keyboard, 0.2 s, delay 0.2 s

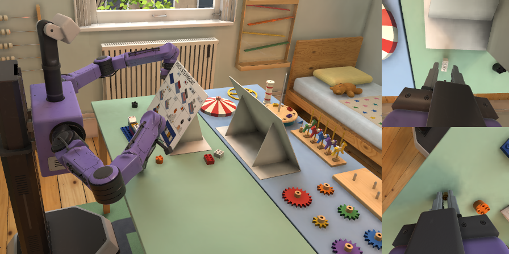R -137 868 1187, -20 98 5, 25 0 97, 14. L -58 819 1788, 4 98 -20, -98 0 -18, 34. Base. Camera 889, 3 50 87, 100 -6 0

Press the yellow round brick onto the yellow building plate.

R> a1 r27 w7 e3 x14
